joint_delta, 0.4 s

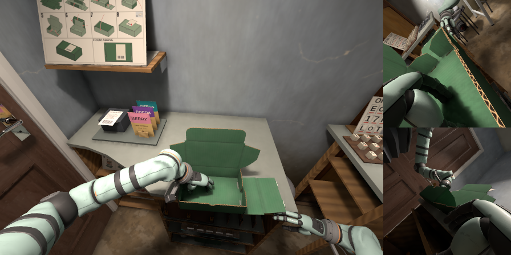R joints 5 35 -2 78 154 -94 -76, 375 -255 764, 19 74 -65, 16 63 76, 54, tips 12 6 105, 17 73 105, 3 72 106. L joints 44 36 -49 108 76 -74 8, 427 31 815, 7 2 -100, -27 96 0, 46, tips 12 -10 105, 18 -68 105, 4 -69 105. Torso joints 236. Base. Head 8 34. Camera 146 11 1369, 74 11 -66, 14 -99 -2

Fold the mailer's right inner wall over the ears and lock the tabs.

R553571492612484500648499t500501500i500500500m500501500 L483497502488490524472499t502498501i500498501m500500500 T499
